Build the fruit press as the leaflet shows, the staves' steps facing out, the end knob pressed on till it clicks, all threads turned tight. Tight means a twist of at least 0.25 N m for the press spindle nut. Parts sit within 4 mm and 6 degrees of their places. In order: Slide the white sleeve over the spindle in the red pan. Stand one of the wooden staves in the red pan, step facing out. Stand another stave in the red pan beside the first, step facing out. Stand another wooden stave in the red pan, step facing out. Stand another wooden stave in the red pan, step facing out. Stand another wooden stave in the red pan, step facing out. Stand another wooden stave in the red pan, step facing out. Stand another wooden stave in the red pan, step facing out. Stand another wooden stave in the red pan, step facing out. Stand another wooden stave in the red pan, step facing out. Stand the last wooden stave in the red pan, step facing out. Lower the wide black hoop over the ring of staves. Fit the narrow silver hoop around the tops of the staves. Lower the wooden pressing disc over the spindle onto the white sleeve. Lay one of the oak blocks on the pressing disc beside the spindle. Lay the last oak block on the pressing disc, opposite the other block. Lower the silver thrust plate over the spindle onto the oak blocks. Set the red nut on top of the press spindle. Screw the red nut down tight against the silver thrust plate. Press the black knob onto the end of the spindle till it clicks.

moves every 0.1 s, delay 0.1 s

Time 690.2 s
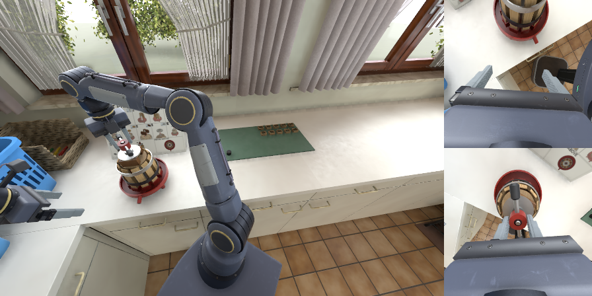C546 R408599351500600500579500561037e482547329 L382613300519591538589500455110e407547210 E441546

R500499499501544500500
R500499499500539500500
R500499499500531500500
R500499499501522500540
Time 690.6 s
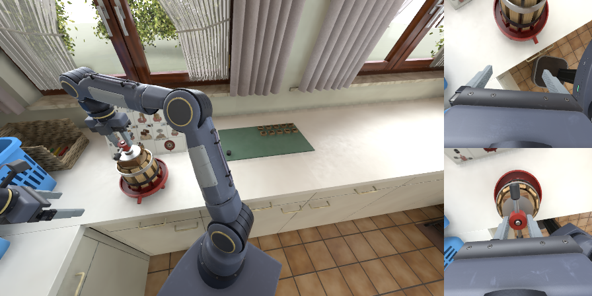C546 R408600351500600500600500498037e482547327 L382613300519591538589500455110e407547210 E441546

R500499499501512500540
R500499499500504500540
R500499499500500500540
R500499499500499500540
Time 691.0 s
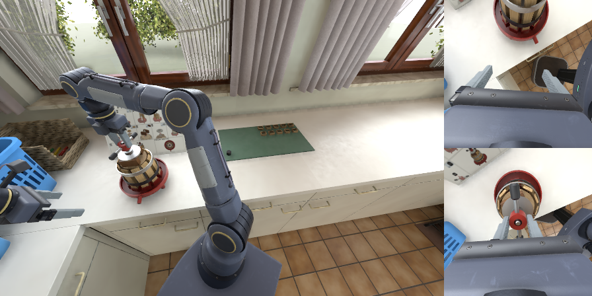C546 R408600351500600500597500476037e482546326 L382613300519591538589500455110e407547210 E441546

R501500498500499500540
R501500498500499500540
R501499499500500500534
hold
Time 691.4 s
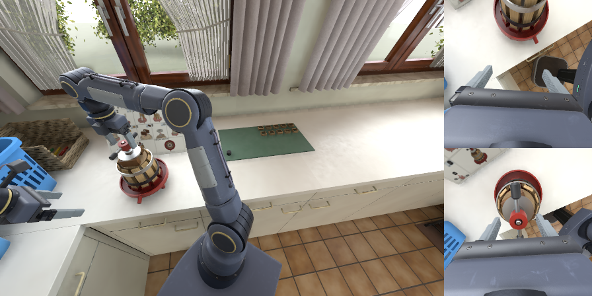C546 R408600351500600500597500477077e482546326 L382613300519591538589500455110e407547210 E441546

hold
hold
hold
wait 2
R513502507
